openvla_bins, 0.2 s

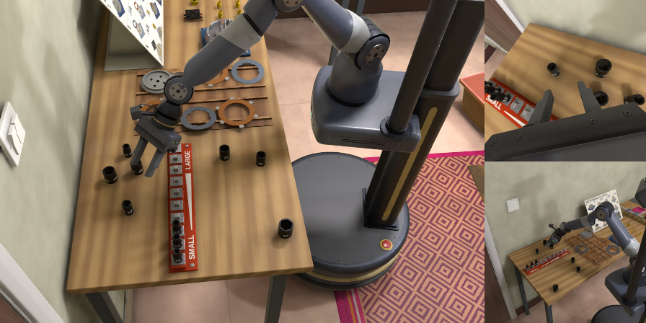R -252 12 1204, -46 84 29, -74 -54 41, 45. Base. Camera 1045, 1 -62 -79

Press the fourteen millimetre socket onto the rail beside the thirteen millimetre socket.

109 104 146 127 134 139 104 128 128 128
